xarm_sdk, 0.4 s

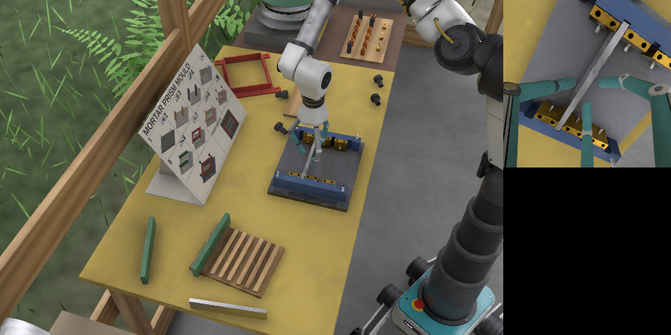R 219 -476 71, -2 1 -100, -53 85 1, 36, tips 0 -24 199, 21 12 199, -21 12 199. Base. Camera 992 222 1166, -41 -53 -74, -76 65 -4
arm.set_servo_cartesian([219.0, -475.6, 71.2, 179.2, -0.6, -148.1])
arm.set_gripper_position(173)
arm.move_thumb(0.0, -24.2, 199.2)
arm.move_index(20.7, 12.4, 199.2)
arm.move_middle(-20.9, 12.1, 199.2)
base.move(0.0, 0.0, 0.0)

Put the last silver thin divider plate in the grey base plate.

arm.set_servo_cartesian([316.1, -434.4, 102.9, 178.9, -0.2, -129.0])
arm.set_gripper_position(203)
arm.move_thumb(0.0, -27.2, 199.1)
arm.move_index(23.6, 13.4, 199.2)
arm.move_middle(-23.9, 14.1, 199.2)
base.move(0.1, 0.0, 0.0)
